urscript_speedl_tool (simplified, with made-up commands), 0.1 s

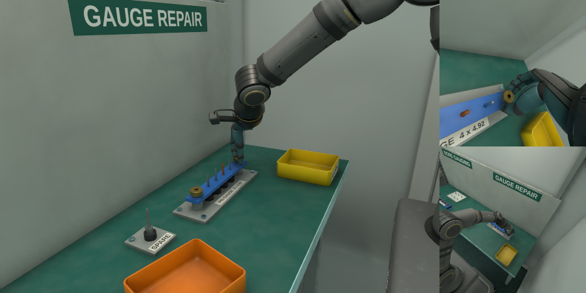R 37 288 706, -1 100 -1, -8 1 100, 30, tips 12 18 105, 20 60 105, 5 61 105. Base. Camera 1142, -1 35 94, 100 3 0

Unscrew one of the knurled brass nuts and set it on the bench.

speedl(in_tool([0.000, 0.000, 0.000, -0.02, -0.03, 2.03]), a=5)
rq_move(159)
set_thumb([0.000, 0.000, 0.000])
set_index([0.000, 0.000, 0.000])
set_middle([0.000, 0.000, 0.000])
set_base([0.000, 0.000, 0.00])
